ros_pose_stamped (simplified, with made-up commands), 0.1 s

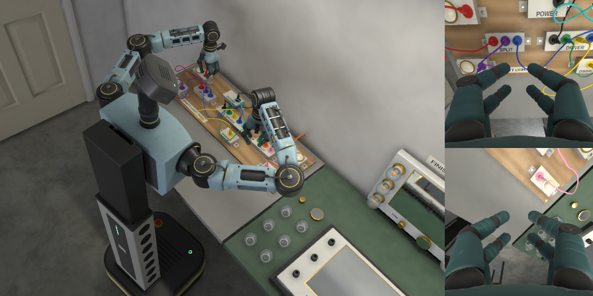R 367 -230 278, -1 -2 -100, 51 -86 1, 24, tips 19 -20 131, 19 20 131, -19 21 131, -19 -21 131. L 577 203 210, -2 0 -100, -18 -98 0, 23, tips 19 19 131, 19 -20 131, -19 -19 131, -19 19 131. Base. Camera -527 -733 1500, 50 36 -79, 66 -75 7
right_pose: {position: {x: 0.3667, y: -0.2301, z: 0.2779}, orientation: {x: 0.964, y: 0.265, z: -0.008, w: 0.007}}
right_gripper: {position: 0.0243}
right_thumb: {thumb_x: 0.0186, thumb_y: -0.0201, thumb_z: 0.1311}
right_index: {index_x: 0.0186, index_y: 0.0205, index_z: 0.1313}
right_middle: {middle_x: -0.0186, middle_y: 0.0207, middle_z: 0.1311}
right_ring: {ring_x: -0.0186, ring_y: -0.0206, ring_z: 0.1312}
left_pose: {position: {x: 0.5771, y: 0.2026, z: 0.2100}, orientation: {x: 0.996, y: -0.092, z: -0.010, w: 0.001}}
left_gripper: {position: 0.0225}
left_thumb: {thumb_x: 0.0186, thumb_y: 0.0191, thumb_z: 0.1308}
left_index: {index_x: 0.0186, index_y: -0.0196, index_z: 0.1308}
left_middle: {middle_x: -0.0186, middle_y: -0.0194, middle_z: 0.1309}
left_ring: {ring_x: -0.0186, ring_y: 0.0195, ring_z: 0.1311}
base: {forward: 0.0000, left: 0.0000, turn_left: 0.000}

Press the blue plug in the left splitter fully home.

right_pose: {position: {x: 0.3366, y: -0.2321, z: 0.2925}, orientation: {x: 0.963, y: 0.268, z: -0.003, w: -0.002}}
right_gripper: {position: 0.0244}
right_index: {index_x: 0.0186, index_y: 0.0209, index_z: 0.1311}
right_middle: {middle_x: -0.0186, middle_y: 0.0204, middle_z: 0.1310}
right_ring: {ring_x: -0.0186, ring_y: -0.0203, ring_z: 0.1312}
left_pose: {position: {x: 0.6082, y: 0.1977, z: 0.1649}, orientation: {x: 0.994, y: -0.106, z: -0.007, w: -0.002}}
left_gripper: {position: 0.0224}
left_thumb: {thumb_x: 0.0186, thumb_y: 0.0188, thumb_z: 0.1310}
left_index: {index_x: 0.0186, index_y: -0.0198, index_z: 0.1307}
left_middle: {middle_x: -0.0186, middle_y: -0.0195, middle_z: 0.1309}
left_ring: {ring_x: -0.0186, ring_y: 0.0191, ring_z: 0.1310}
base: {forward: -0.0001, left: -0.0002, turn_left: 0.000}
